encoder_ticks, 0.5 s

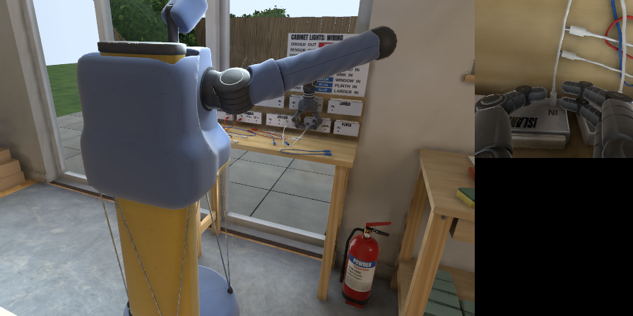R joints 123 56 -127 114 -70 6 57, 720 -395 898, 14 -1 -99, 4 100 0, 22, tips 0 -23 158, 15 22 160, -15 22 160. Torso joints 581. Camera -963 -661 1377, 86 34 -37, 38 -93 1
3444,2681,605,3344,1249,2112,2701,22,0,-23,158,15,22,160,-15,22,160,581

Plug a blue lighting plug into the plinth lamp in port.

3474,2712,615,3390,1197,2115,2783,22,0,-23,158,15,22,160,-15,21,160,581
